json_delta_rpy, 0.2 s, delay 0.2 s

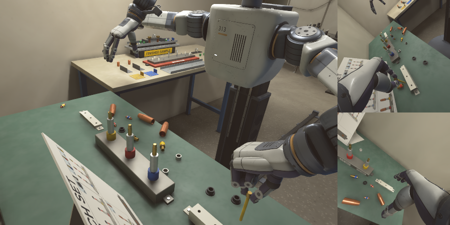R 430 -260 262, 0 0 -100, 100 0 0, 96, tips 15 -12 123, 21 106 124, 4 106 125, -13 107 122, -28 104 102. L 551 376 182, 0 1 -100, -1 100 1, 0, tips 15 -35 125, 16 -55 126, 6 -45 63, -10 -42 56, -22 -42 51. Base. Camera 879 488 502, -60 -64 -48, -75 66 7

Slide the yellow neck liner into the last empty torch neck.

{"left": {"position": {"x": 2.5, "y": -45.9, "z": 9.3}}}
